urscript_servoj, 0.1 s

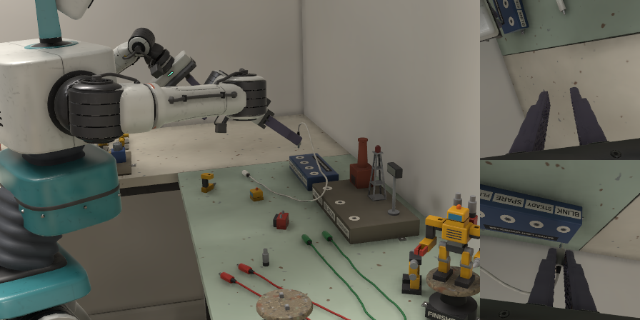R joints 84 2 -94 72 -145 84 -85, 669 -13 892, 74 -22 -63, 31 95 3, 12. L joints 52 49 -36 118 -123 87 -70, 549 209 954, 59 -22 -77, -66 41 -63, 31. Torso joints 297. Base. Camera -328 -1183 1348, 54 78 -31, 81 -59 -5
servoj([1.4721, 0.0285, -1.6480, 1.2497, -2.5328, 1.4647, -1.4808]) # right
rq_move(231) # right
servoj([0.9128, 0.8466, -0.6291, 2.0609, -2.1490, 1.5213, -1.2283]) # left
rq_move(194) # left
set_torso([0.297])
set_base([0.000, 0.000, 0.0000])

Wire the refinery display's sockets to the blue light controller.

servoj([1.4501, 0.0210, -1.6569, 1.2270, -2.5503, 1.4438, -1.4960]) # right
rq_move(255) # right
servoj([0.9089, 0.8475, -0.6295, 2.0614, -2.1511, 1.5175, -1.2287]) # left
set_torso([0.298])
